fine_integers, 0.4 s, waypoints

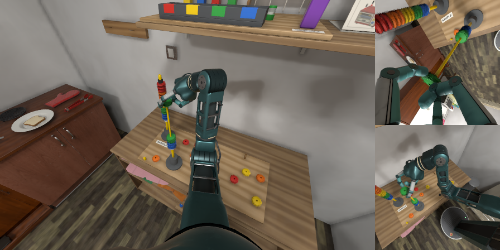R 513 286 482, -6 63 -78, -88 -40 -25, 48, tips 0 -29 141, -19 -11 99, -40 23 153. Base. Head 23 45. Camera 105 32 831, 65 28 -70, 40 -92 0
51264,28584,48223,-21875,12901,5319,4782,0,-2938,14105,-1864,-1076,9917,-3961,2287,15299,0,0,0,4084,7795

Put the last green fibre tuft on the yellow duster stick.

50720,28366,34912,-19131,16140,4207,3321,0,-2556,13960,-1830,-1115,9915,-3320,1921,15269,-2,0,4,4083,7801
